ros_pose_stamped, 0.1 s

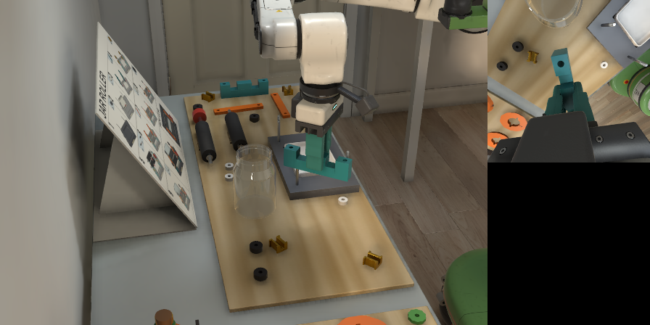R 687 282 156, 0 0 -100, -53 -84 0, 17. Base. Camera 884 1283 796, -6 -84 -54, -100 8 -3
pose: {position: {x: 0.6871, y: 0.2816, z: 0.1561}, orientation: {x: -0.960, y: 0.279, z: -0.002, w: 0.001}}
gripper: {position: 0.0172}
base: {forward: 0.0000, left: 0.0000, turn_left: 0.000}

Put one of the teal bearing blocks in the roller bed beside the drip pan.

pose: {position: {x: 0.6728, y: 0.2295, z: 0.1711}, orientation: {x: -0.991, y: 0.137, z: 0.000, w: 0.000}}
gripper: {position: 0.0094}
base: {forward: 0.0002, left: 0.0002, turn_left: 0.000}
